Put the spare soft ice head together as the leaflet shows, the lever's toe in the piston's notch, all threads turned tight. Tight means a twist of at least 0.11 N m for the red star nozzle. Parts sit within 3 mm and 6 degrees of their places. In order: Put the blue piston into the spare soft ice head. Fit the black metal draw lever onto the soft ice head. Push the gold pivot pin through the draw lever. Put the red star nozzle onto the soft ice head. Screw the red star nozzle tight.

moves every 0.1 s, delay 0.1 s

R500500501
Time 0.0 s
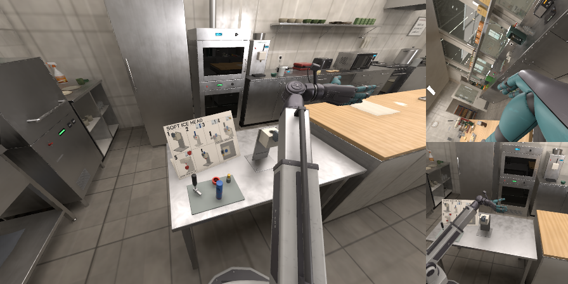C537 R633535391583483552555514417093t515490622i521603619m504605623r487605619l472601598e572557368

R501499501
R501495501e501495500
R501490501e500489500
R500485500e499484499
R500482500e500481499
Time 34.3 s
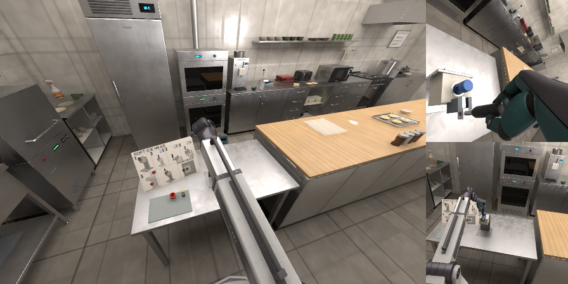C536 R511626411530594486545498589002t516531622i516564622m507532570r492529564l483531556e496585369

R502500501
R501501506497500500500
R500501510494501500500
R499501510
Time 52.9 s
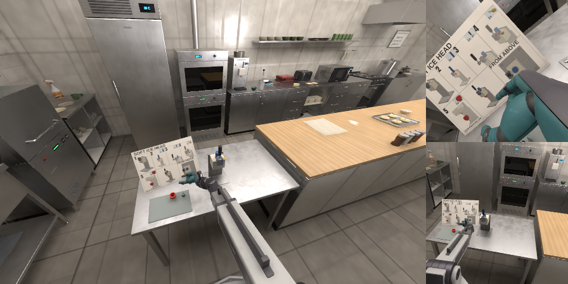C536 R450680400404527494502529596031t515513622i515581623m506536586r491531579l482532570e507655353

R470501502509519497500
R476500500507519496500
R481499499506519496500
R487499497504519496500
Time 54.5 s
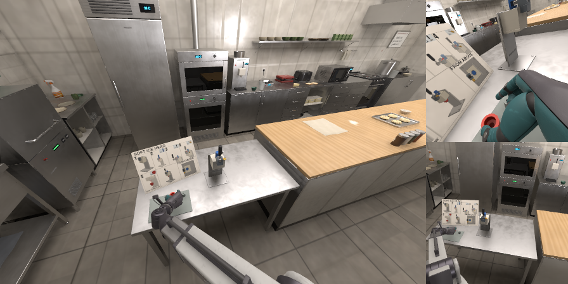C536 R437693383456559567584501554031t515513622i515581623m506536586r491531579l482532570e456658318

R501504499499501499500
hold
hold
R499506504
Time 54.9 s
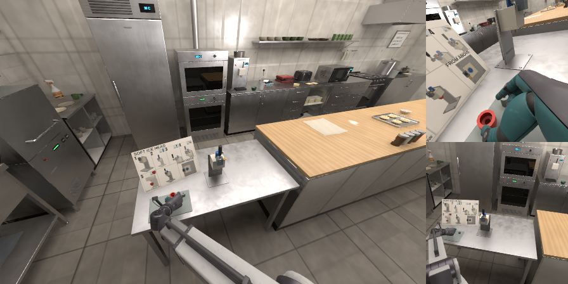C536 R437696381459561567585500552031t515513622i515581623m506536586r491531579l482532570e455660318

R496511508
R495514510
R495514510
R496514510
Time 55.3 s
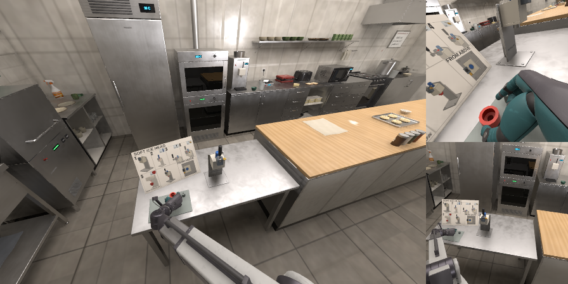C536 R435700384459561567585500552031t515513622i515581623m506536586r491531579l482532570e453663320

R496513509t500502500i500501500
R498509506t500505500i500498500
R500504503t500508500i500494500
R501501501t500510500i500491500
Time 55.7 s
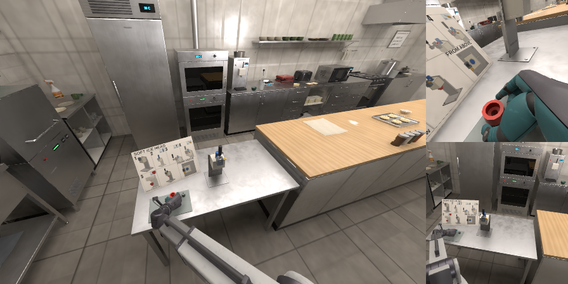C536 R433705387459561567585500552029t515515622i515581623m506536586r491531579l482532570e451668323

Ri500491500
Rt500501500i500495500
Rt500497499i500493499m500500499r500499498l501500499
Rt501498499i501493499m500498496r501499496l501499497
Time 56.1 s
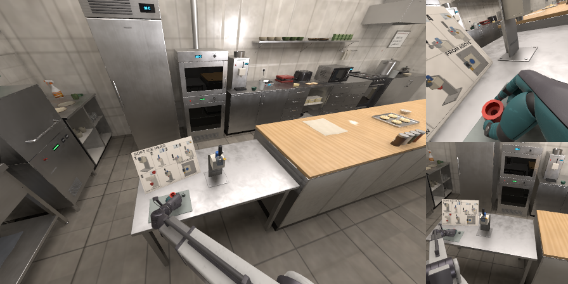C536 R433705387459561567585500552019t515521622i515574623m506536586r491531579l482532570e451668323

Rt501506499i501490499l501499496
Rm500498496r500499496l501499496
Rm500499496r500499496l501500497
Rt500506499m500499496r500499496l501500497
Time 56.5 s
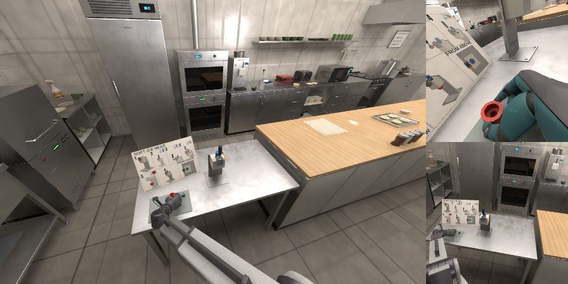C536 R433705387459561567585500552018t515519622i515570623m506534581r492530574l483531565e451668323

Rr500499496
Rm500500497
hold
Rr500500497
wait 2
R501497502496500498500
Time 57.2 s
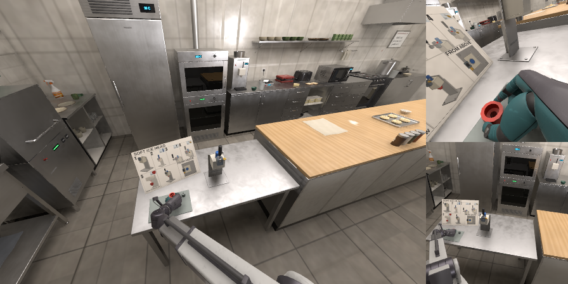C536 R433705387459561567585500552018t515519622i515570623m506534577r492529570l483531562e451668323

R500495503493500496500
R500494504489500493500
R499495504485500491500
R498497504483500490500
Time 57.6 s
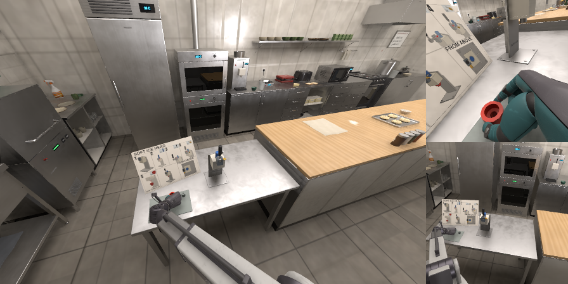C536 R433704388463570561585500552018t515519622i515569623m506534577r492529570l483531562e449664326

R498499505484500491500
R498501505487500492500
R499502504491499494500
R499503504496499498500
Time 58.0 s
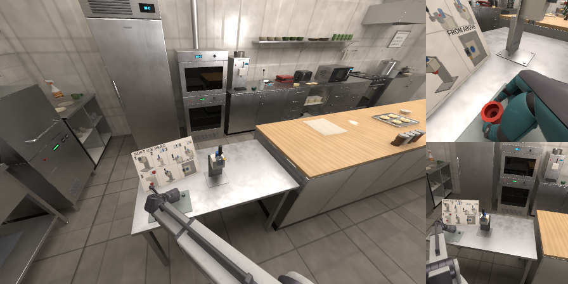C536 R433704389474587543585500552018t515519622i515569623m506534577r492529570l483531562e444657334

R498504505501500502500
R498505505506500504500
R498505505509500506500
R498506504511500507500
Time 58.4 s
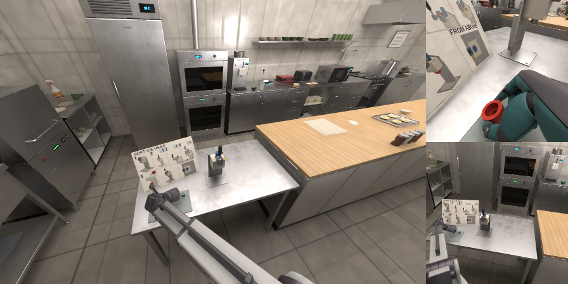C536 R432705390472585545585500553017t515520622i515570623m506534577r492529570l483531562e443658336

R498506503512500507500
R499504502508500505500
hold
hold
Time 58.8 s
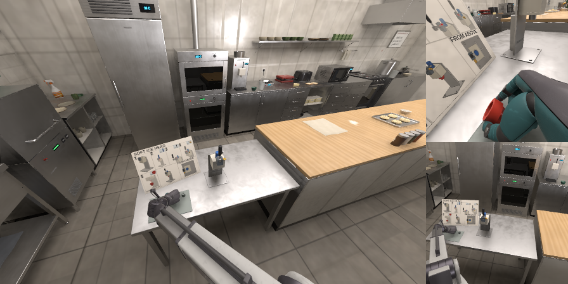C536 R431707392466576555585500553017t515520622i516570623m506534577r492529570l483531562e445663333

hold
R502491502501501501500t501512498i501489499m500499499r500500497l501500500
R506481504502502501500t501515497i501487498m500499497r500500496l501500498
R516477511507504502500m500499496r500499496l501500497
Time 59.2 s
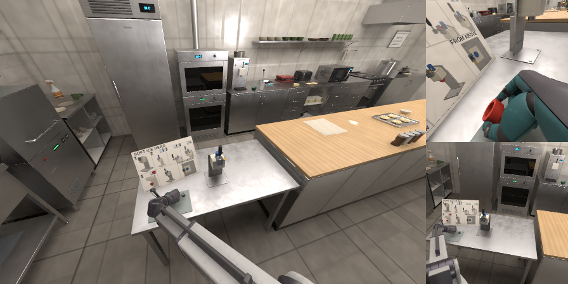C536 R431704392465575556585500552016t515520622i515569623m506533576r492529570l483531562e445663332

R526479517511506503500t501513497m500499496r500499496
R533483520514507504500t500512497i501489498m500500496r500500496l500500498
R538487521516508505500t500511498
R541490521518508506500t500510498i501490498l500500499
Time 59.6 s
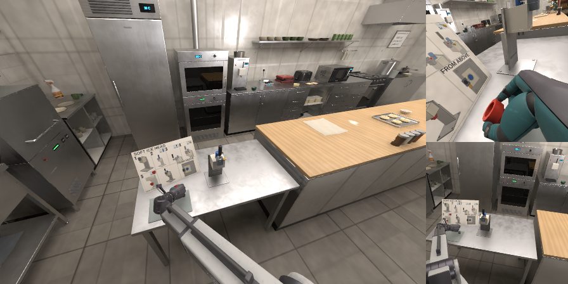C536 R442696399467563570589497544016t515520622i515569623m507533572r492529566l483531558e452660334

R544491520518507506500t501513497i501488498r499500497
R547493518518506505500t502515497i502487498
R549494516518505506500
R552495514517504506500t501514497m500500499
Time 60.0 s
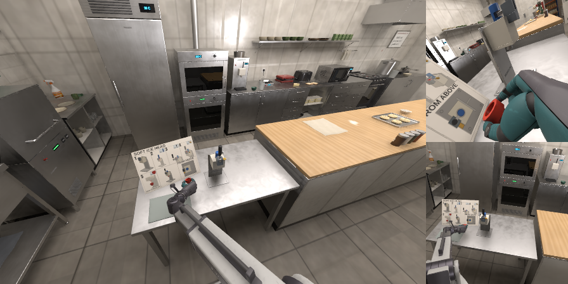C536 R461691408470540587594494535016t515520622i515569623m507533571r492528564l483531557e465666336

R553496511517503506500t501512498
R554497508516503506500t501511498i502487498
R555497506515502507500t500510498i501489498
R555497504514500507500t501509498
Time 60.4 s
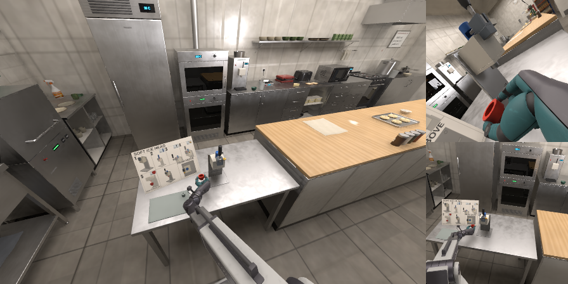C536 R480689412471519594595495531016t515520622i515569623m507533570r492528564l483531557e482673338

R555496502513499507500r500501499
R552496504511499507500t501514497i501488498
R545495509509499506500t501516496i502488498
R527495519506499504500i502487498r500500499
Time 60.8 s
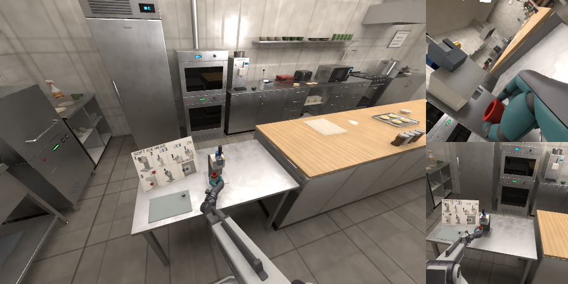C536 R505686414468496595595499532016t515520622i515569623m507533570r492529564l483531557e502679338

R510496527503500502500t501513497
R499496528
R496496522501500501500
R498498512t501511498
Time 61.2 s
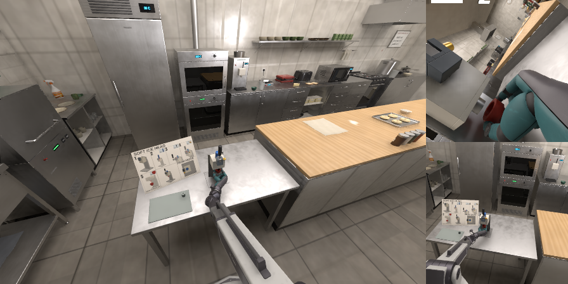C536 R508684424468491594595500533016t515521622i515570623m507533570r492529564l483531557e507680347

Rt501510498i502487498
Ri501488498
Rt501510498i501489498
hold
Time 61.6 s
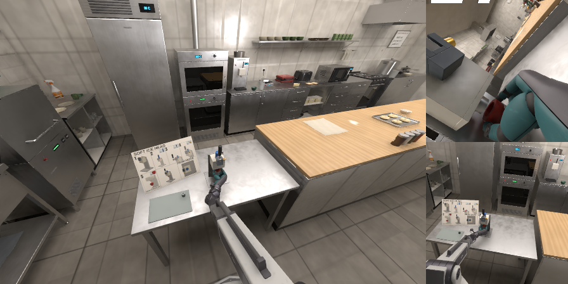C536 R508684426467491594594501533016t515520622i515569623m507533570r492529564l483531557e506680350

R500496500498501500500t501514497i502488498
R500493500497500499500t501515497i502487498
R501492501498494499500t501514497
R502494502499489500500
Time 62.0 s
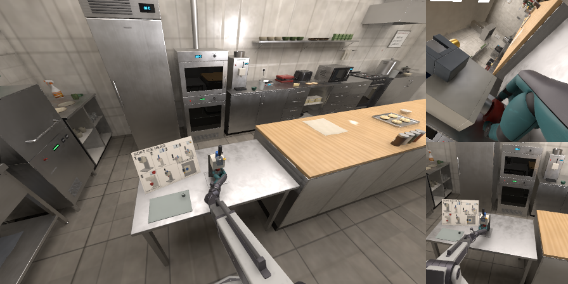C536 R508682426467493594594501533016t515521622i515569623m507533570r492529564l483531557e506677349

R503496501500486501500
R503497501500486500500t502511498
R503498501500491500500
R502499500t503510498i501488498
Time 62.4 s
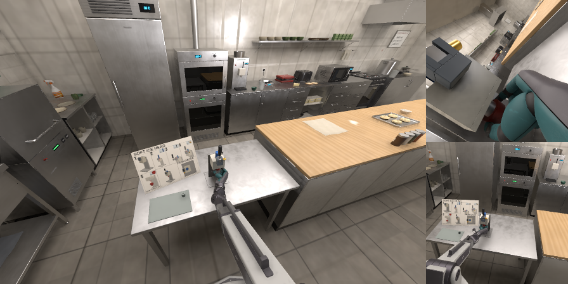C536 R508680426450494586586501550016t513520622i515569623m507533570r492529564l483531557e514675348

Rt504510498i501489498
Rt504509498i501490498
Rt503511498i502489499
R501500500t501515496i501488498
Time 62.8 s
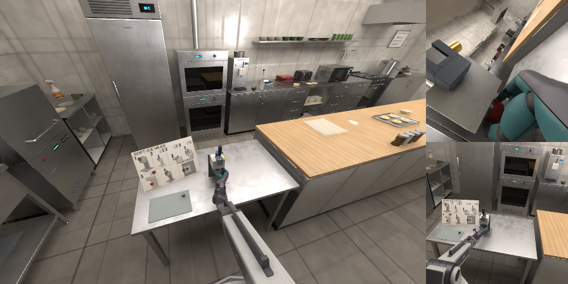C536 R508680426449493586586501551016t516520622i515569623m507533570r492529564l483531557e516675348

R501500499499499500500t501516496
R502499500500492500500t500513497i501487498
R503499501500486500500t500511498i502487498
R503501501500489500500
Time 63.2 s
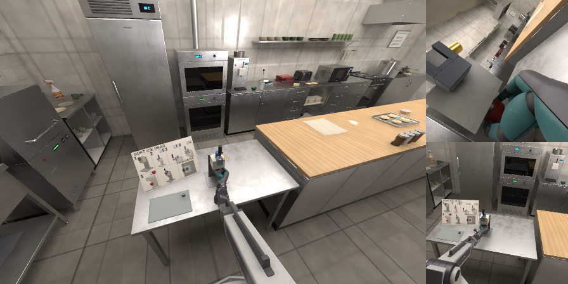C536 R508680425443493582582501557016t515521622i515569623m507533570r492529564l483531557e518675347

Rt501510498i502488498
Rt501510498i501490498
Rt501509498
Ri501491499m500500501
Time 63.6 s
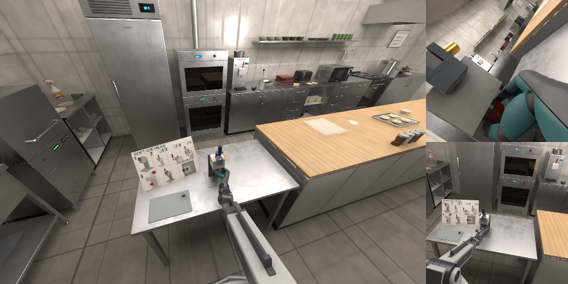C536 R508680425437493578578501563016t515520622i515569623m507533570r492529564l483531557e522675348

R501498500l501500502
R501496501500499500500i501491499m500500502
R501496502500492500500t501511498m500500501
R502498502500485500500t500512497i501489498l501500501
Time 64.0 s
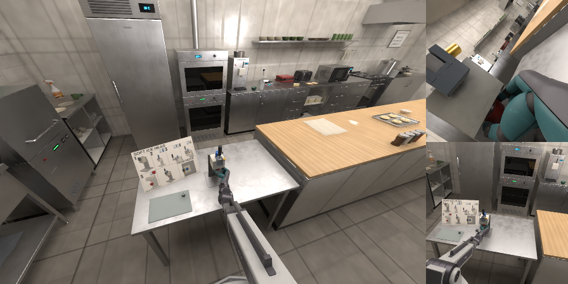C536 R508679426436494577577501564016t515520622i515569623m507533571r492529564l483531557e523674348

R503499503500481500500t501510498m500500499l501500500
R503499503500480500500
R503500503500480500500t502513497i502486498
R502500503500482500500t502514497
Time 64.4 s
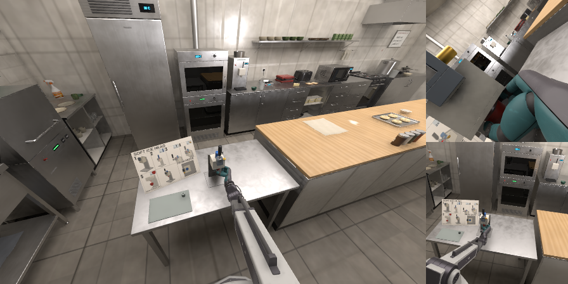C536 R508679426418494557557501582016t514521622i515570623m507533571r492529564l483530557e533674352

R501500502500488500500m500500499
Rt501512498
hold
Rt501510498i502488498
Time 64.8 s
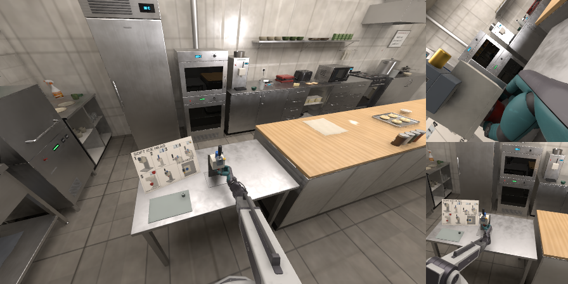C537 R509683424411494545545501589016t515520622i515569623m507533570r492529564l483530557e541678354

Rt500508499i501491499
R500499499t500503500i500497500r500500499
R501499499t500499500i500499500r500500499l500500499
Ri501500500r499500500l499500500
R501499500500500501500t500499500i501500500r499500500l500500501
R501499499502500504500t500499500r500500501l501500501
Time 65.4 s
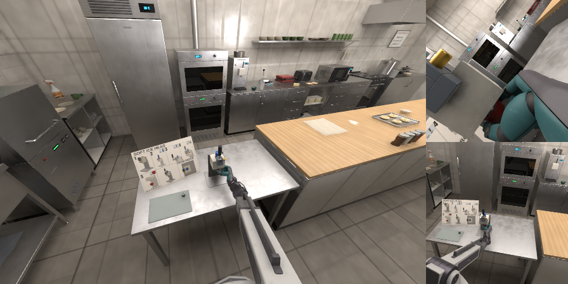C536 R508679426411494545545501589018t515519622i515571623m507533570r492529564l482530556e541674356

R502500499504500506500t501497500i500502500r501500500l501500500
R502500504504501504500t500494500i499507500m500500504r500500503l501500504
R503500509502503502500t500492500i500511499m500501505r499501507l500501505
R508501506500504501500t500495500i500508500m500502511r499501505l500500507
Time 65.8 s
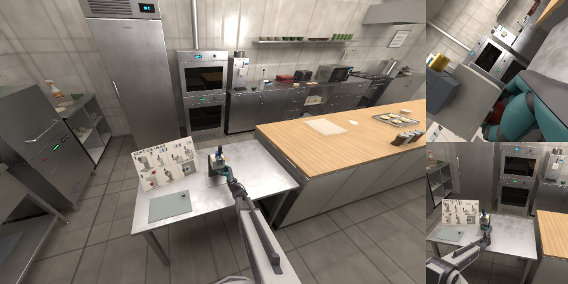C536 R508678426412487545546500589025t515515622i515576623m507533572r492529566l483530559e541677357

R514501500500504500500i500503500m500501506r500500503l500501508
R517500499500504500500t500501500m500501504r500501503l500501505
R517500502500504500500t500503500i500499500m500501503r500501503l500502505
R515500508500504500500t500503499r499501503
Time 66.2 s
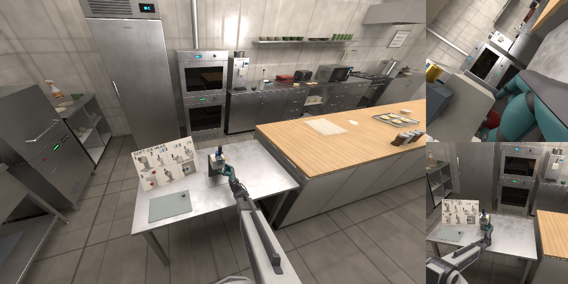C536 R514678427415486550551500586034t515509623i515582623m507534579r492530573l482531566e542677356

R513500511500503500500t500505499m500501503r499501503
R514501508499504500500m499501503r500501503l500501502
R513501501499505500500t500511498m499501503
R498500482500505500500t500510498m500501503r500500501
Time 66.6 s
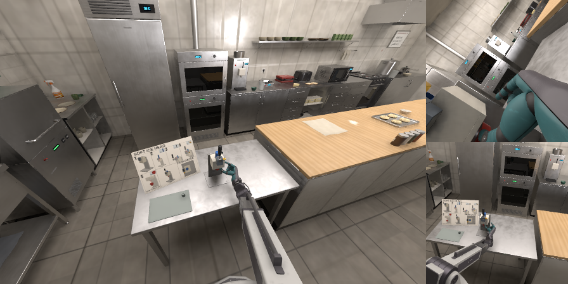C536 R520678430417487554555500584034t515510622i515581623m506535583r491531577l482532569e545677358

R481500462500504501500t500503500l501500502
R469499454500504501500t500499501m500501502
R466500459500504500500
R475500481500504500500
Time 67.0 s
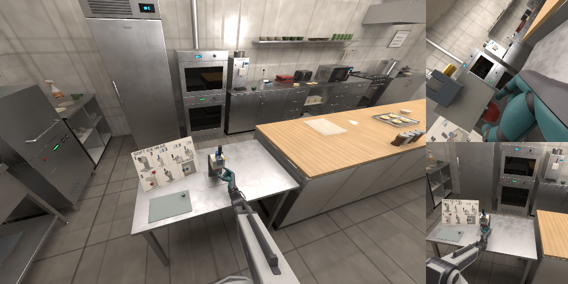C536 R511678414421486559560500580029t515515622i515581623m506536586r491531578l482532570e538676344

R487501504500503500500
R499500516500503500500
R506500517500503500500
R503500519500503500500
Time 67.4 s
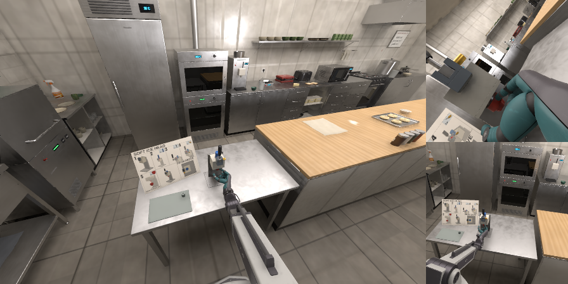C536 R507678415424486564564500577030t515514622i515580623m506537587r491531578l482532571e531676341

R499501519500503500500
R493501518500503500500
R491500516500503500500
R496500513500503500500
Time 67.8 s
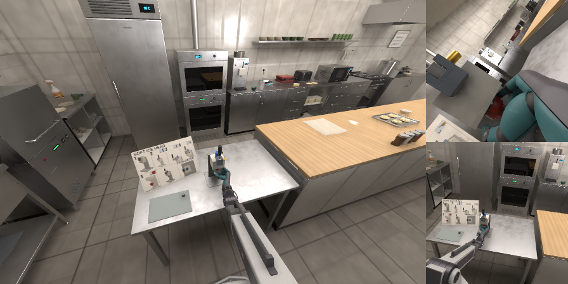C536 R507679422427486567568500573031t515514622i515584623m506537587r491531578l482532571e528677346

R503500511500503500500i500497500
R509500510500504500500
R511500508500504500500
R513500501500504500500
